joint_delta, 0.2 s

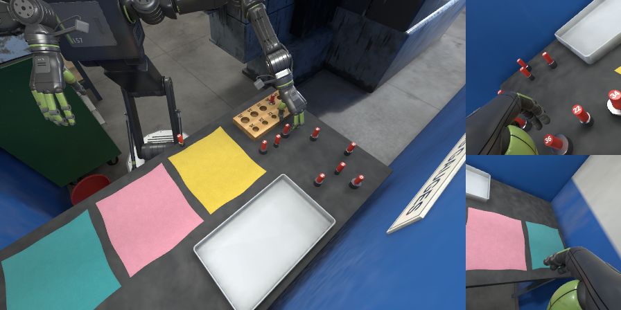R joints 107 12 -87 110 -109 95 -84, 424 45 273, 0 0 -100, 100 0 0, 96, tips 15 -12 123, 21 106 124, 4 106 125, -13 107 122, -28 104 102. L joints 51 99 -77 82 80 -30 32, 361 693 76, 1 0 -100, -81 -59 -1, 40, tips 15 -19 124, 24 -74 125, 6 -74 125, -10 -41 65, -22 -39 59. Torso joints 459. Base. Camera 916 457 705, -56 3 -83, 7 100 -1

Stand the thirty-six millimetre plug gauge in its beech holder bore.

L490488487490492522512501t500500500i501499500m500499500r500500499l500500500
